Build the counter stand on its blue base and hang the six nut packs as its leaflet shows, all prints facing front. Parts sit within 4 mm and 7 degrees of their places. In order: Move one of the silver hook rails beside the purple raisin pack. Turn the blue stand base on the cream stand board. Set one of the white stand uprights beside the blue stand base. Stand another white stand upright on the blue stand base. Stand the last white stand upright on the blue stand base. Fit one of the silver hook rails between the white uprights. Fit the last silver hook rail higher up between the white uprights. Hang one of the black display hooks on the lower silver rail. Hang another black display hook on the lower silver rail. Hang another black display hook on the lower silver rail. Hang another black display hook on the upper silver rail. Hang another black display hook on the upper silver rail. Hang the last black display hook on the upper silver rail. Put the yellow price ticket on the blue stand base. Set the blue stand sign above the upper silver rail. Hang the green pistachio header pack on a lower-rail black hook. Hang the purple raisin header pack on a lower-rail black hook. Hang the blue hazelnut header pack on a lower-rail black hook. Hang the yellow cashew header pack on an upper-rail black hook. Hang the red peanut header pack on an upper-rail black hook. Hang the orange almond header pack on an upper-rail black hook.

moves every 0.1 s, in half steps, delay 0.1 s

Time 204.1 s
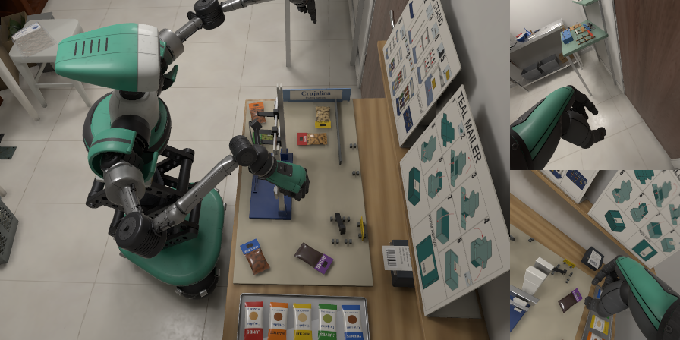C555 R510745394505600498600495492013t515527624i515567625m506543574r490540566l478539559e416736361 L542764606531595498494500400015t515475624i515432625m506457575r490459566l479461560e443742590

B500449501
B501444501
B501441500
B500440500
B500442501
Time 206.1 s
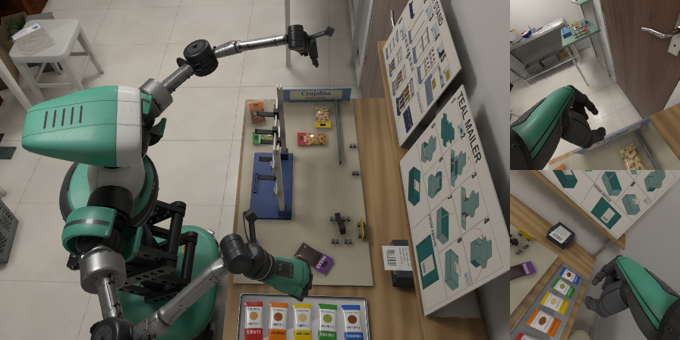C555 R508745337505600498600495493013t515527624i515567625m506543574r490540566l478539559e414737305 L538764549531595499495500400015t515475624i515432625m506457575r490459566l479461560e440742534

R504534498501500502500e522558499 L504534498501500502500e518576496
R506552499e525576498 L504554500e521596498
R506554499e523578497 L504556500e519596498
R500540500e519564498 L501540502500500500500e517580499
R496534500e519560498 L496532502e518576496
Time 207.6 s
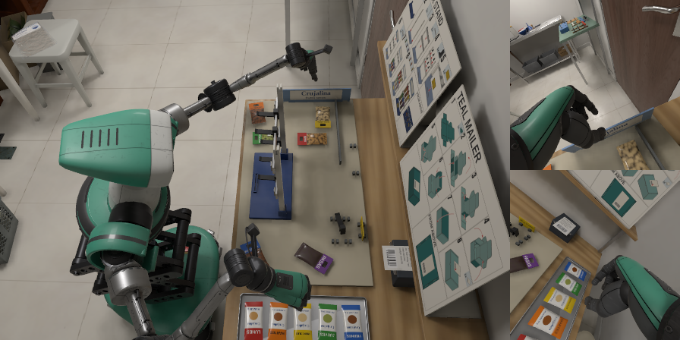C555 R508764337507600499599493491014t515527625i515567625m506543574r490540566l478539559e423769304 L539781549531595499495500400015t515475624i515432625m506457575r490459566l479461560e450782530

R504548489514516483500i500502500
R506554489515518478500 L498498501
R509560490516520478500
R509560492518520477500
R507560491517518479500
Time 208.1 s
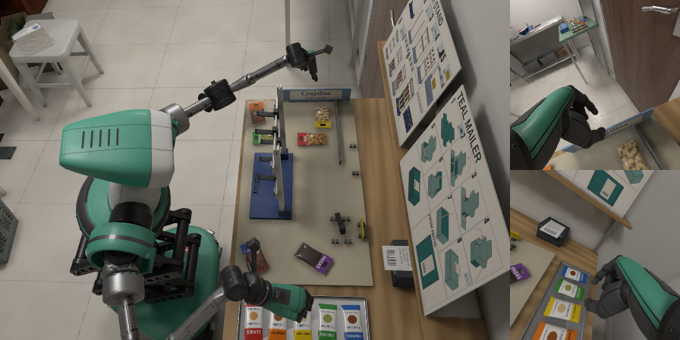C555 R511779335527596510593477472017t515524625i515569625m506544575r490540566l478539559e406772298 L538781549531595499495500400015t515475624i515432625m506457575r490459566l479461560e450782531

R507556491515518480500
R506546493513514484500
R503534497510510487500
R501520497506506493500
hold
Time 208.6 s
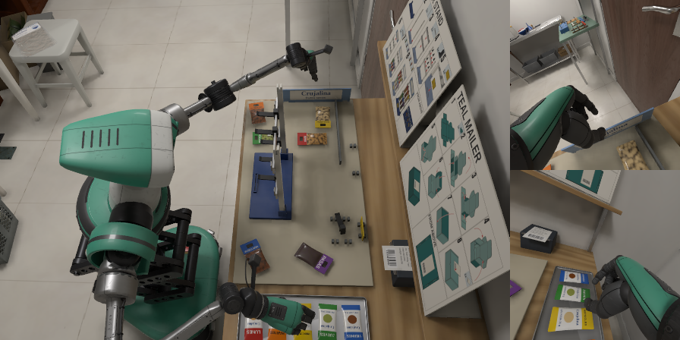C555 R513789333540590516586469459017t515524625i515569625m506544575r490540566l478539559e397771297 L538781549531595499495500400015t515475624i515432625m506457575r490459566l479461560e450782531

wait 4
R499498498
hold
hold
R500500500
hold
hold
R501500506504500500500
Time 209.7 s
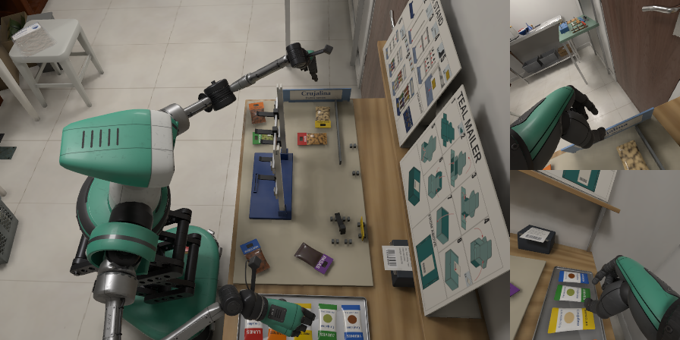C555 R513789333541590516585469458017t515524625i515569625m506544575r490540566l478539559e397771297 L538781549531595499495500400015t515475624i515432625m506457575r490459566l479461560e450782531

R503498523514498498500
R505496548529494496500
R506490574544492496500
R504482594560490498500
R502470610574488500500
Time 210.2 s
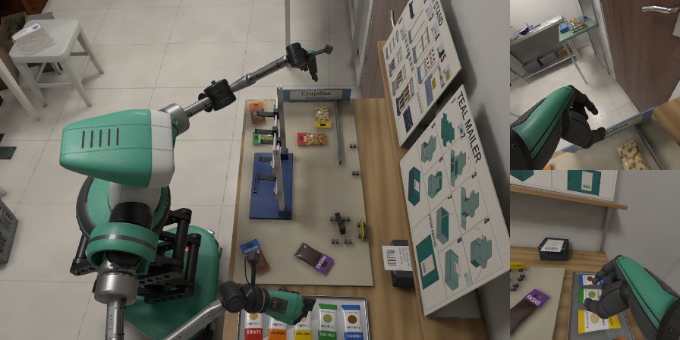C555 R514787350541578547587482455017t515524625i515569625m506544575r490540566l478539559e400772297 L538781549531595499495500400015t515475624i515432625m506457575r490459566l479461560e450782531

R497454623589486505500e525506502
R490436628602486510500e525498502
R485416626615486518500e528500503
R480402614624484529500e534504507
R480392594630484539500e534502507
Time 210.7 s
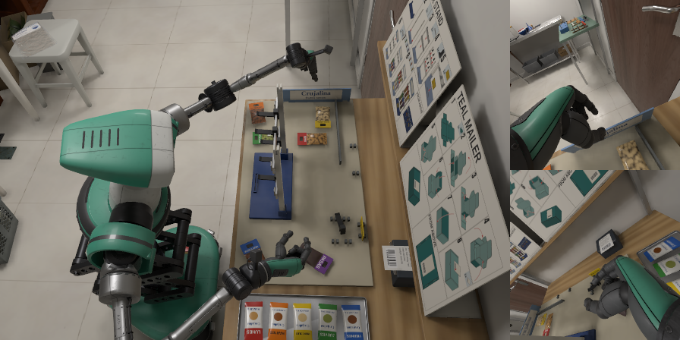C555 R511762388525495597589540479017t515524625i515569625m506544575r490540566l478539559e408773299 L539781549531595499495500400015t515475624i515432625m506457575r490459566l479461560e450782531

R486386569634484548500e536500508
R495392544638482558500e540496511
R509406520637482565500e541492513
R523428499634484573500e541492515
R530452489633482575500e539488514
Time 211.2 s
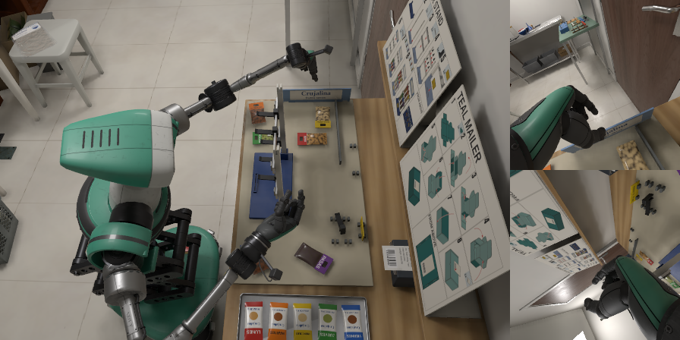C555 R513734393546418535551557565017t515524625i515569625m506544575r490540566l478539559e418772302 L538781549531595499495500400015t515475624i515432625m506457575r490459566l479461560e450782531

R542486477627486576500e538484516
R546514476619490573500e536482517
R542540475611496570500e534482518
R536558478600502565500e532482519
R527570482590508561500e527478517
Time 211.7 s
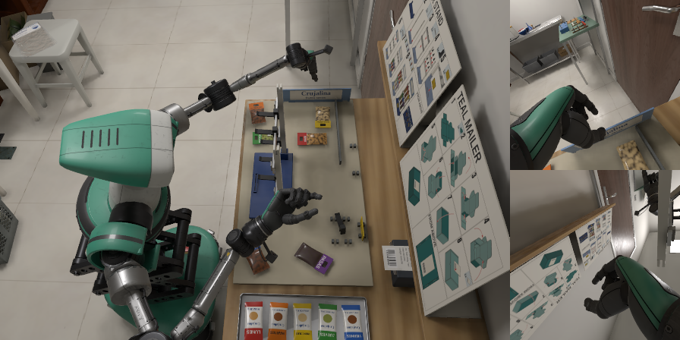C555 R526745384589466468531490595017t515524625i515569625m506544575r490540566l478539559e428767306 L539781549531595499495500400015t515475624i515432625m506457575r490459566l479461560e450783531

R517574484580514554500e524478516
R506570484568516547500e520478515
R501566487556518539500e516482511
R495556489544518531500e514484511
R492544492534516522500e511482510
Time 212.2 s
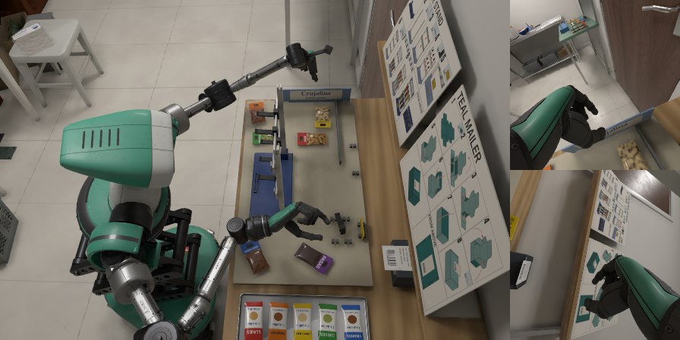C555 R527765380584523451554457573017t515524625i515569625m506544575r490540566l478539559e433762310 L539781549531595499495500400015t515475624i515432625m506457575r490459566l479461560e450782531

R492534492525514517500e509492507
R494520496514508511500e507498506
R497508499504504505500e503500501
Re501494502
R497498499500500500500
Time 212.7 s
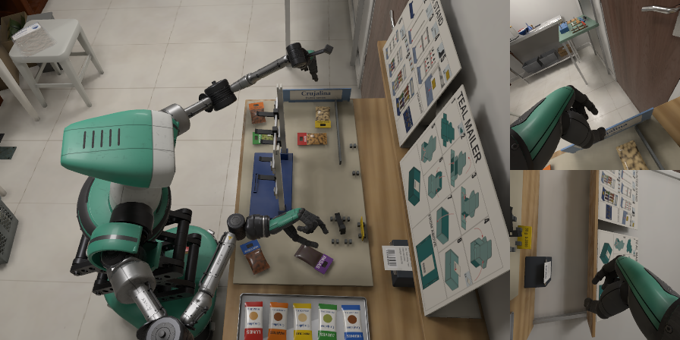C555 R526769379579533449561455565017t515524625i515569625m506544575r490540566l478539559e434760311 L539781549531595499495500400015t515475624i515432625m506457575r490459566l479461560e450783531

hold
R502500499
R514500503504502505500
R531500506508504514500
R549500512514504522500
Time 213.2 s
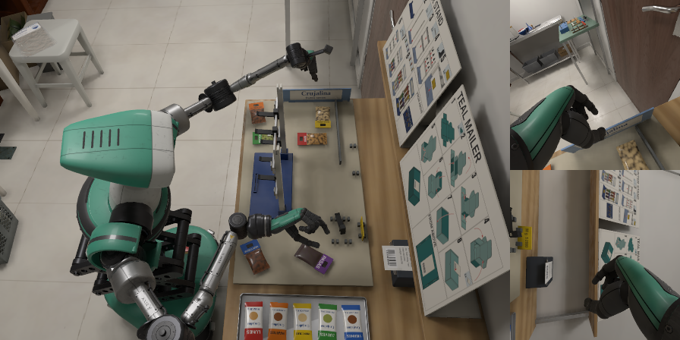C555 R529769379577539449564456563017t515524625i515569625m506544575r490540566l478539559e437759313 L538781549531595499495500400015t515475624i515432625m506457575r490459566l479461560e450783531

R560500513516506526500
R563502514516508528500
R564504518517508530500e540478548
R564506522518508527500e545478559
R564508527516510528500
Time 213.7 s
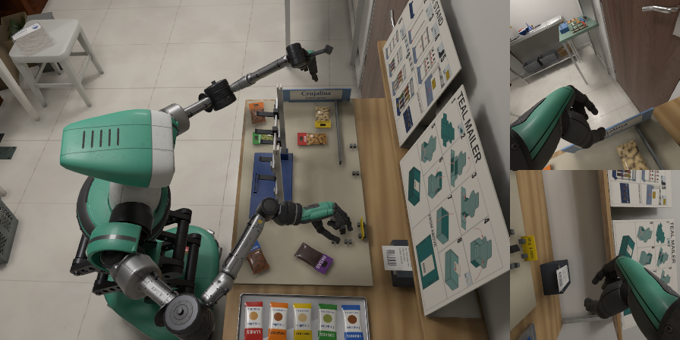C555 R548772384557567453580467550017t515524625i515569625m506544575r490540566l478539559e448754326 L538781549531595499495501400015t515475624i515432625m506457575r490459566l479461560e450782531

R555522537514514527500
R544524546510516522500
R525534552509518520500
R508540558510520522500
R494542557510520524500
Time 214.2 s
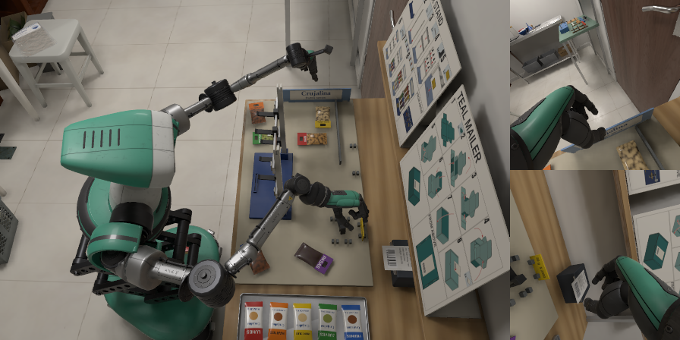C555 R555781398532583453593483533017t515524625i515569625m506544575r490540566l478539559e460755347 L538781549531595499495501400015t515475624i515432625m506457575r490459566l479461560e450783531

R485542555513518525500
R480544548515518524500e512508552
R476554541517516523500e512512543
R481554528512512519500
R490556513507508512500
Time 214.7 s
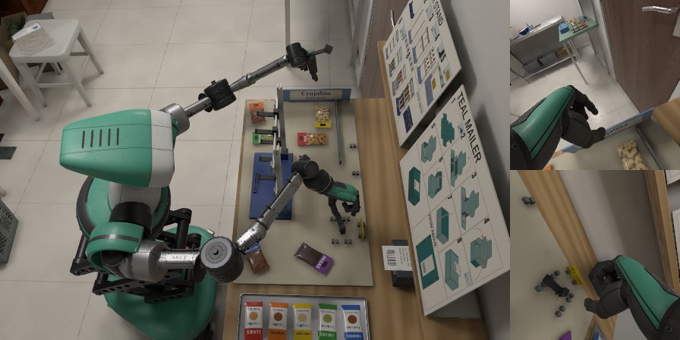C555 R549796409508592462598499518017t515524625i515569625m506544575r490540566l478539559e464758360 L538781549531595499495500400015t515475624i515432625m506457575r490459566l479461560e450783531

R497536503
R497514499
hold
R498498501
hold
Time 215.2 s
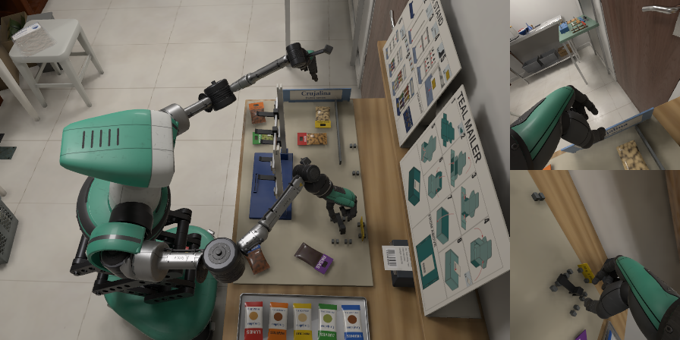C555 R549799409506592462599500517017t515524625i515569625m506544575r490540566l478539559e464761361 L538781549531595499495500400015t515475624i515432625m506457575r490459566l479461560e450782531

hold
R501524497502500499500
R502546495501498497500
R503550492501498497500
R502540490
R500524496
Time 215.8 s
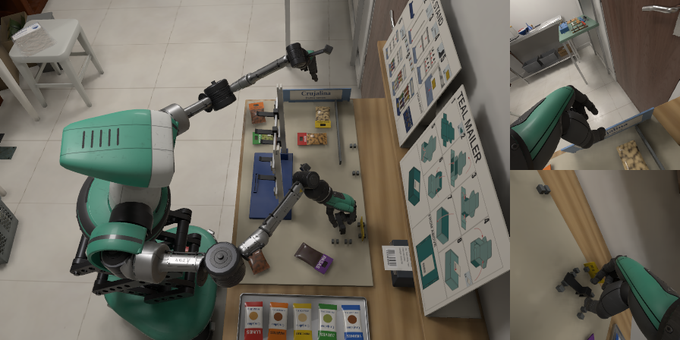C555 R549808408508593463598499518017t515524625i515569625m506544575r490540566l478539559e464766358 L539781549531595499495500400015t515475624i515432625m506457575r490459566l479461560e450783531

hold
hold
hold
Rt500506500i500495500
hold
Rt500506500i500494500
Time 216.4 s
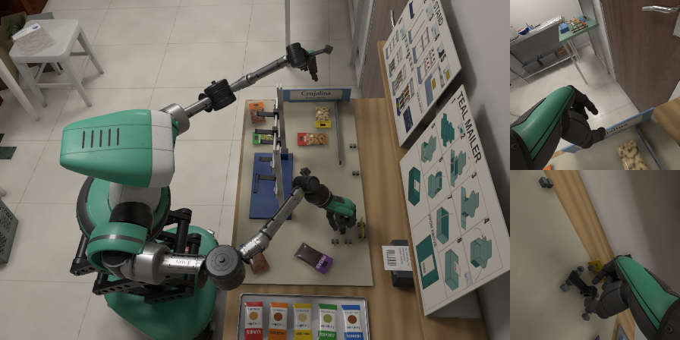C555 R550810408508593463598499518012t515528625i515566626m506544575r490540566l478539559e464766358 L539781549531595499495500400015t515475624i515432625m506457575r490459566l479461560e450782531

Rt500505500i500494500
Rt500504500i500494500
Rt500505500i501494500
Rt500501499i500497499
Rt501506498i501494498m500500499r500500499
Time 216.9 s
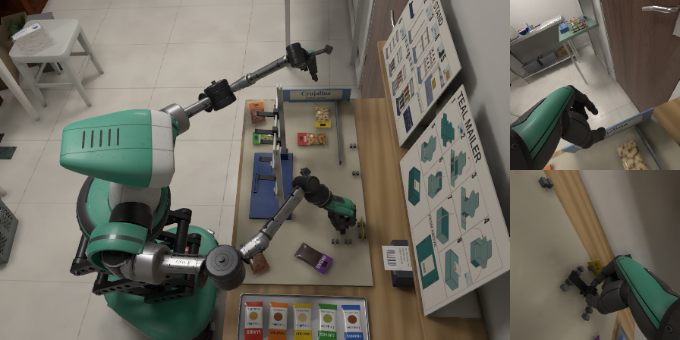C555 R550810408508593463598499518005t515532625i516560626m506544575r490540566l478539559e464766358 L539781549531595499495500400015t515475624i515432625m506457575r490459566l479461560e450782531

Rt501510496i502490496m500500497r500500497l501500497
Rt501513496i502489496
R499482498m500500497r500500497
R499454498t501511497m500500497r500500497l501500498e500474504
R497436499m500500497l500500498e496466502
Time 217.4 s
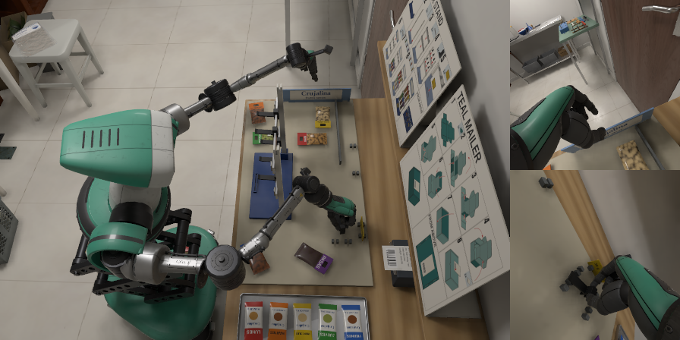C555 R550806408508593463598499518003t515533624i516559625m506544571r490540562l479539556e464764358 L539781549531595499495500400015t515475624i515432625m506457575r490459566l479461560e450783531

R494434501503496501500m500500497r500500497l500500498e493472494
R489432500508490503500m500500497r500500497l500500498e494476485
R485420500513484505500e490472478
R480414500515482509500m500500497r500501497l500501498e489472479
R478406501517482508500e488470481
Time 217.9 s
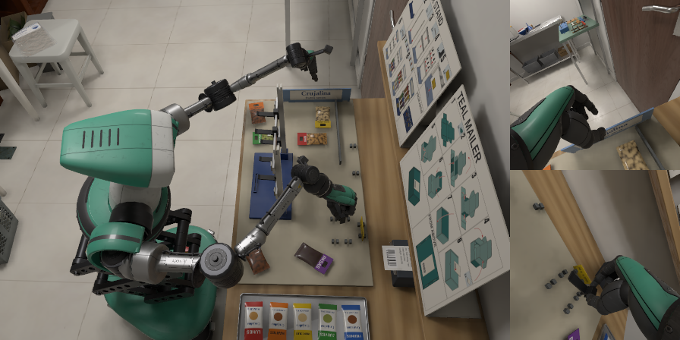C555 R547788408508595471596500526004t515533624i516559625m506544567r491540559l479539553e462756354 L539781549531595499495500400015t515475624i515432625m506457575r490459566l479461560e450782531

R478408501517480508500m500500497
R478404501517480508500r499501499l500501499
R476406500518480507500
R477404501518478507500t502512497m500501499r499501499l500501499
R474402505517476508500
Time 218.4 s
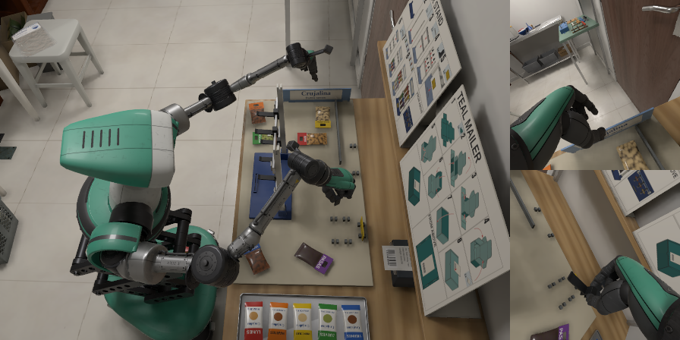C555 R541762409506599488590501544004t515533624i516559625m506544564r490541556l478541551e460749353 L539781549531595499495500400015t515475624i515432625m506457575r490459566l479461560e450783531

R470402511518476507500e489462520
R465404515518474507500e487458525
R461404517516472506500
R458408525515472504500
R453412533517470504500
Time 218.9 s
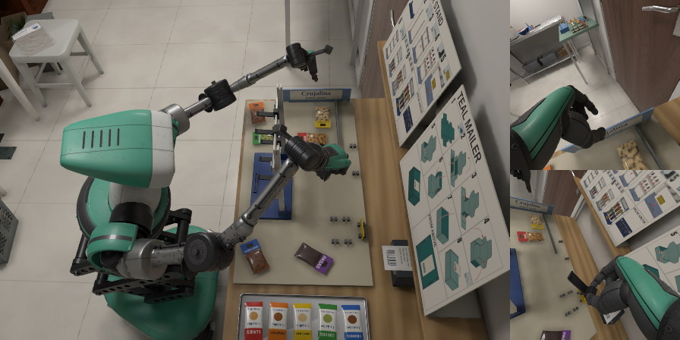C555 R530733414500600506574496567004t515533624i516559625m506545563r490542556l478542551e456737362 L539781549531595499495500400015t515475624i515432625m506457575r490459566l479461560e450783531

R448418540517468504500
R442424547513468501500
R436434554513468499500
R431444556509466496500
R429462553505466491500
